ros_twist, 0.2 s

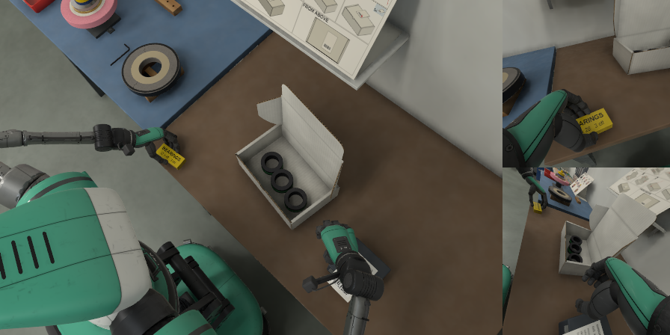R 460 -231 139, -6 15 -99, 54 84 10, 36, tips 15 21 124, 21 72 125, 4 72 126, -13 73 122, -28 74 109. L 337 312 23, 6 -45 -89, -99 -13 -1, 35, tips 16 -20 125, 21 -70 125, 4 -70 125, -12 -70 122, -27 -68 109. Base. Camera 274 -328 1183, 17 34 -92, 74 -67 -11

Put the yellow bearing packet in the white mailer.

right_twist: {linear: {x: 0.000, y: 0.000, z: 0.000}, angular: {x: 0.00, y: 0.00, z: 0.00}}
right_gripper: {position: 0.036}
right_thumb: {thumb_x: 0.000, thumb_y: 0.000, thumb_z: 0.000}
right_index: {index_x: 0.000, index_y: 0.000, index_z: 0.000}
right_middle: {middle_x: 0.000, middle_y: 0.000, middle_z: 0.000}
right_ring: {ring_x: 0.000, ring_y: 0.000, ring_z: 0.000}
right_little: {little_x: 0.000, little_y: 0.000, little_z: 0.000}
left_twist: {linear: {x: 0.001, y: 0.000, z: 0.004}, angular: {x: 0.00, y: 0.00, z: 0.00}}
left_gripper: {position: 0.020}
left_thumb: {thumb_x: 0.000, thumb_y: 0.000, thumb_z: 0.000}
left_index: {index_x: 0.000, index_y: 0.000, index_z: 0.000}
left_middle: {middle_x: 0.000, middle_y: 0.000, middle_z: 0.000}
left_ring: {ring_x: 0.000, ring_y: 0.000, ring_z: 0.000}
left_little: {little_x: 0.000, little_y: 0.000, little_z: 0.000}
cmd_vel: {linear: {x: 0.000, y: 0.000}, angular: {z: 0.00}}
